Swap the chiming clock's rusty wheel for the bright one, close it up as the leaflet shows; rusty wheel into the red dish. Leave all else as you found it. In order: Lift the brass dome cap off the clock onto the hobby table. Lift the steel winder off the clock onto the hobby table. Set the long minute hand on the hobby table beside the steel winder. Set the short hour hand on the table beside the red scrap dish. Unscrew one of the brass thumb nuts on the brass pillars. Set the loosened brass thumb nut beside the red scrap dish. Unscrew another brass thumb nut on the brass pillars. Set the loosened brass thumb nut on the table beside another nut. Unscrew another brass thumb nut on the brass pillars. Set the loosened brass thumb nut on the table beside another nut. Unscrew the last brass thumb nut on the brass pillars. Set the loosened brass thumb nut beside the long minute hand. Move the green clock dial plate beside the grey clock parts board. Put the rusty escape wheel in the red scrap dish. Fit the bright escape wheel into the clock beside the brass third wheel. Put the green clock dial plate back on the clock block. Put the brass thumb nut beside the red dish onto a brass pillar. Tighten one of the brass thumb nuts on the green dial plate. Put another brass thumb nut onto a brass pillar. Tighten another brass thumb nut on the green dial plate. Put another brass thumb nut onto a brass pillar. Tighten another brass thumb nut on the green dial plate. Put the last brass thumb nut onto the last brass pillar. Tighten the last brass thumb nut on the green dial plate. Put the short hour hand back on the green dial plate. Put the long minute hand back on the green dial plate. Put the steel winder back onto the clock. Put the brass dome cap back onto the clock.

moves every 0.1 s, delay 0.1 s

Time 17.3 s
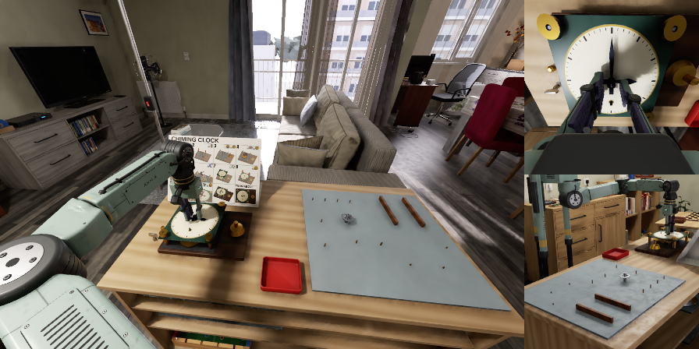C534 R438627376500600499599500489026e416570289

R501499500501500499482
hold
R500500500500500500500
hold
hold
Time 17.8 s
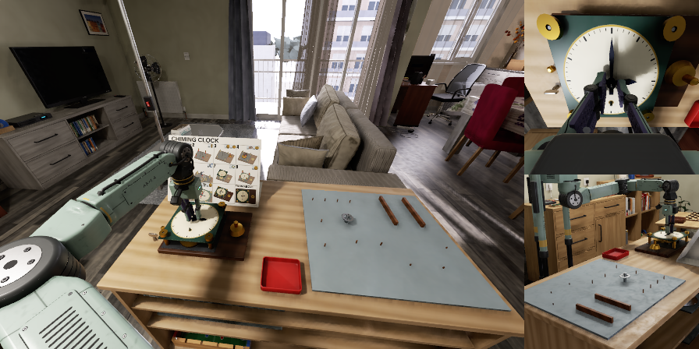C533 R438627376501600500599499490014e416570289

hold
hold
R500500500500500500495
hold
hold
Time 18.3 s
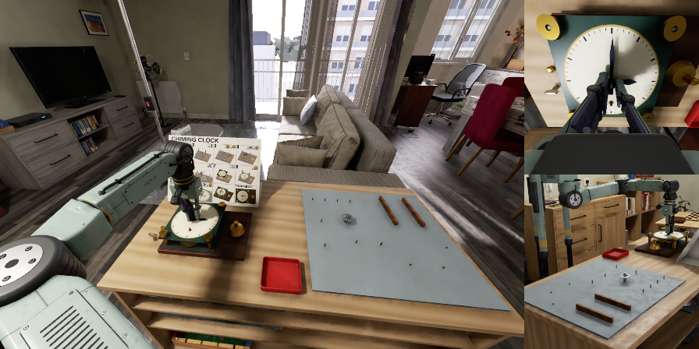C533 R438627376500600500599500489011e416570289

hold
hold
R500489500
R497478499e501487497
R483472493e498484490
R465475486e494487482
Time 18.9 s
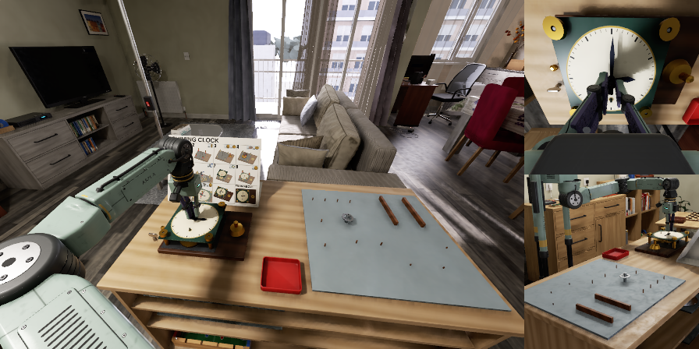C534 R438622376501600500599499489011e417568288

R450486480e490494475
R441496476e488501472
R436504474500499500500e488505472
R437509474e490506475
R441518476e491512479
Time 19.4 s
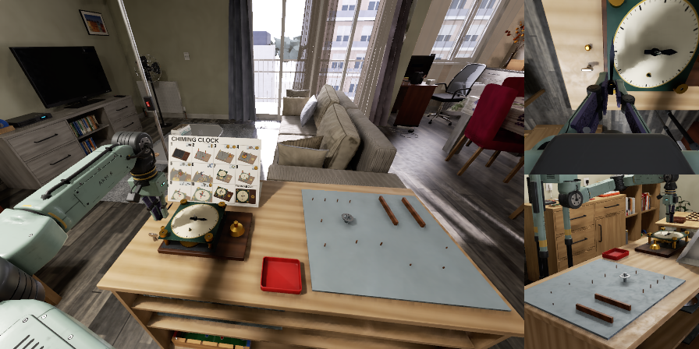C533 R416616367501600500599499490011e411566276

R446527478e492516483
R467543487e494521489
R489554495e496525494
R500553500
R501539501
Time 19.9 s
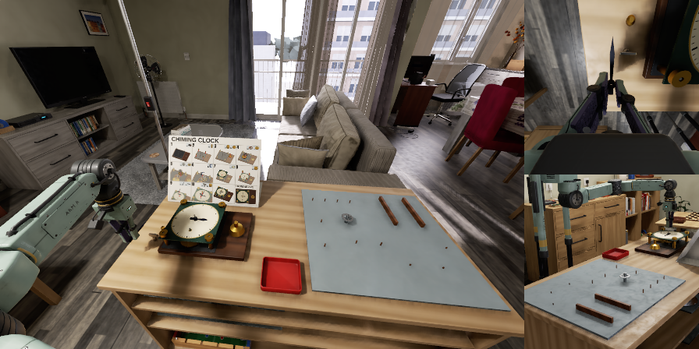C533 R391634358501600500600499490011e408575269

R501525500
R501516500500500500514
R501509500500500500511
hold
hold
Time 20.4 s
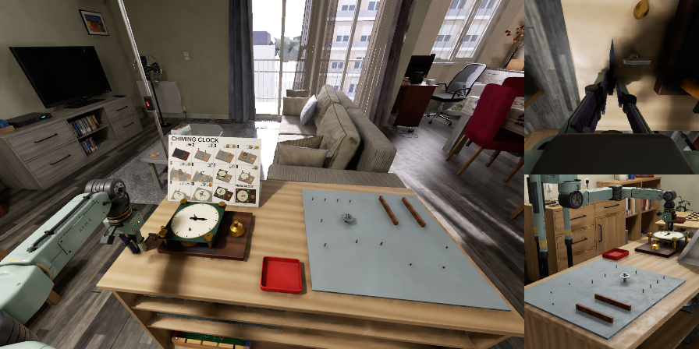C534 R392647358501600500600499490019e407582269

hold
hold
R500490500
R500478500500498500503e500487501
R502463501500492500500e501478502
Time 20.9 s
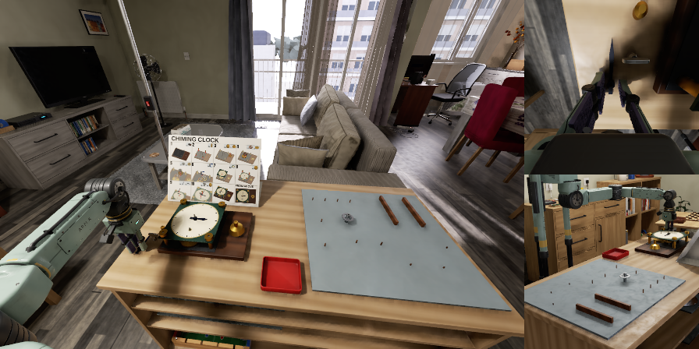C534 R392644358501600500600499490022e408582269

R506455503500483500500e502476503
R520453509500470500500e504476507
R535454515500458500500e507472512
R547464520500453500500e509476517
R554472523500451500500e511479522
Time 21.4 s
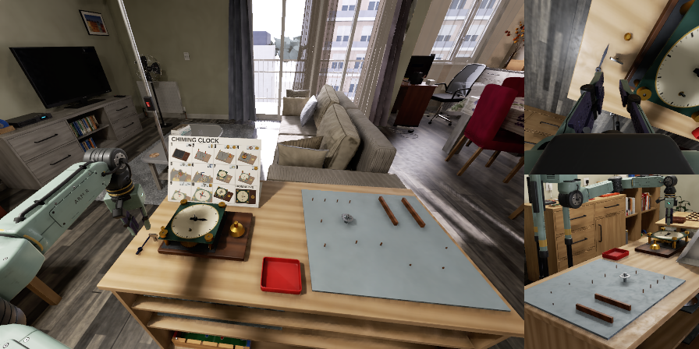C533 R402622362500600501592500539025e409569271

R558482524500451499500e512482525
R559489524500452499500
R555498523500455499500
R550504521500459499500e513495525
R533512514500472499500e509499518
